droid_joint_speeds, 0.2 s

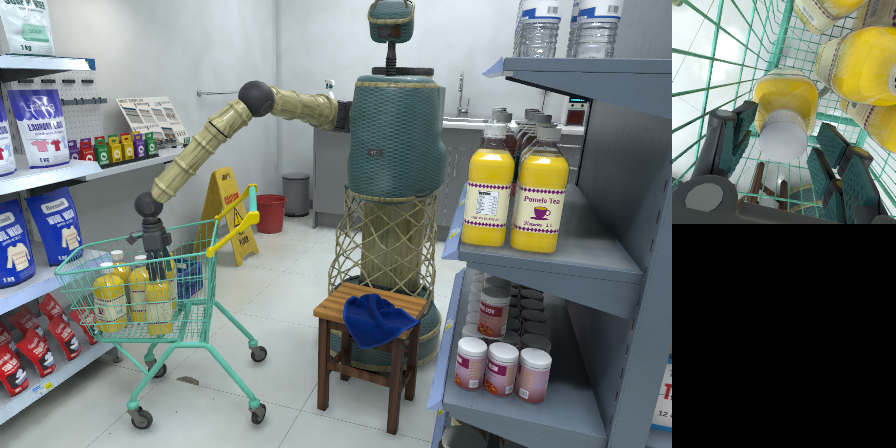R joints 103 5 -33 72 -132 48 11, 814 -531 564, -4 6 -100, -89 -45 0, 66. Torso joints 492. Base. Camera 1953 557 1195, -89 -36 -29, -38 92 2

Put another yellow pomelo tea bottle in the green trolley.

[0.08, 0.01, 0.02, 0.04, -0.08, 0.01, 0.03, 0.41, -0.003, 0.000, 0.000, 0.00]
